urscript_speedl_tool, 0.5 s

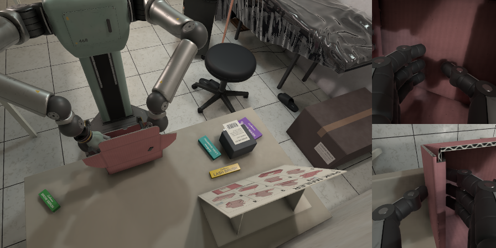R -280 866 454, 23 97 10, 89 -25 39, 19, tips 0 -16 143, 23 21 147, 0 20 146, -23 20 147. L -144 873 475, -39 92 1, 84 35 41, 22, tips 0 19 143, 23 -20 147, 0 -20 147, -23 -20 147. Base. Camera 898, 6 81 58, 100 -7 0

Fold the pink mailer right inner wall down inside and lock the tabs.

speedl(in_tool([-0.001, -0.002, 0.002, 0.10, 0.01, 0.01]), a=5) # right
rq_move(254) # right
set_thumb([0.000, 0.009, -0.004]) # right
set_index([0.000, -0.007, -0.002]) # right
set_middle([0.000, -0.007, -0.002]) # right
set_ring([0.000, -0.008, -0.002]) # right
speedl(in_tool([0.000, 0.000, 0.000, 0.00, 0.00, 0.00]), a=5) # left
rq_move(182) # left
set_thumb([0.000, 0.000, 0.000]) # left
set_index([0.000, 0.000, 0.000]) # left
set_middle([0.000, 0.000, 0.000]) # left
set_ring([0.000, 0.000, 0.000]) # left
set_base([0.000, 0.000, 0.000])
